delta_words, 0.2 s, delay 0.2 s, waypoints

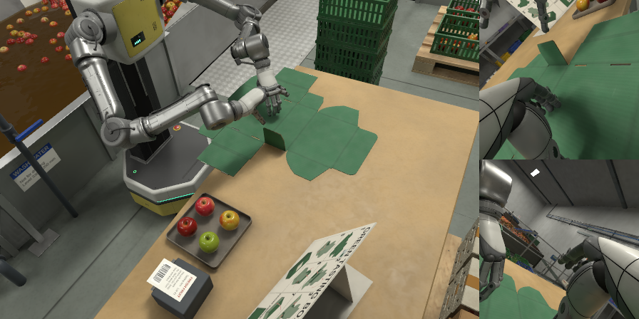R 28 852 983, 60 74 30, 61 -67 42, 104, tips 9 -10 133, 25 112 135, 7 113 135, -11 113 131. L 14 986 1153, 0 100 0, -33 0 94, 91, tips 10 2 134, 25 -104 135, 6 -107 135, -11 -107 131. Base. Camera 1812, -7 75 66, 100 10 0

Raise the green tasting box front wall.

R left 65 down 15 away 43 tipaway 1 ccw 4 tipright 15t500500499i500500500m500499500r500500500 L right 9 up 4 near 14 cw 17 close 3t500499500i500500500m500504500r500502500 B500500500
